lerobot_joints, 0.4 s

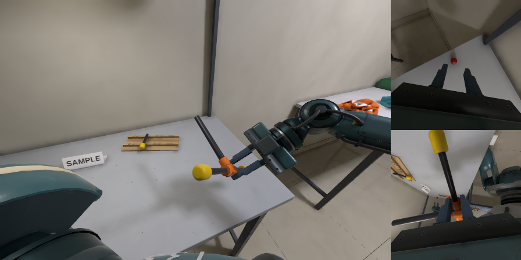R joints 98 28 -95 101 -38 61 -94, 344 51 170, -46 62 -64, -56 -76 -34, 22. L joints 65 128 -94 65 95 -50 39, -27 867 105, -6 51 -86, 99 12 -1, 39. Torso joints 353. Base. Camera 107 39 447, 73 36 -58, 44 -90 0
{"right_j1.pos": 97.8, "right_j2.pos": 28.2, "right_j3.pos": -95.4, "right_j4.pos": 101.1, "right_j5.pos": -38.0, "right_j6.pos": 60.9, "right_j7.pos": -93.5, "right_grip.pos": 20, "left_j1.pos": 64.7, "left_j2.pos": 128.3, "left_j3.pos": -94.5, "left_j4.pos": 65.1, "left_j5.pos": 95.5, "left_j6.pos": -49.7, "left_j7.pos": 38.8, "left_grip.pos": 36, "t1.pos": 353.4, "forward.pos": 0.0, "left.pos": 0.0, "turn_left.pos": 0.0}

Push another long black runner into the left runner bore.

{"right_j1.pos": 96.7, "right_j2.pos": 29.4, "right_j3.pos": -93.6, "right_j4.pos": 101.8, "right_j5.pos": -39.9, "right_j6.pos": 63.7, "right_j7.pos": -101.2, "right_grip.pos": 0, "left_j1.pos": 68.1, "left_j2.pos": 125.1, "left_j3.pos": -99.1, "left_j4.pos": 60.0, "left_j5.pos": 95.4, "left_j6.pos": -46.5, "left_j7.pos": 38.6, "left_grip.pos": 36, "t1.pos": 353.5, "forward.pos": -0.1, "left.pos": 0.0, "turn_left.pos": 0.0}
